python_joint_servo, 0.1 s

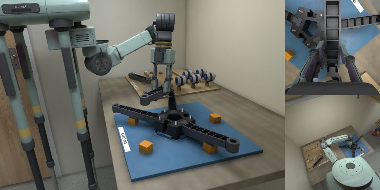R joints -17 108 70 120 -121 -86 26, 445 -316 154, -14 -15 -98, -72 70 0, 36. Torso joints 596. Base. Camera 181 -1066 419, 23 91 -35, 96 -26 -6
arm.servo_j([-0.297, 1.882, 1.227, 2.100, -2.106, -1.509, 0.454])
arm.gripper.move(0.036)
torso.move(0.596)
base.move(0.000, 0.000, 0.000)

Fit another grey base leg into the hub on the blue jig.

arm.servo_j([-0.112, 1.879, 1.287, 2.013, -2.067, -1.470, 0.443])
arm.gripper.move(0.000)
torso.move(0.597)
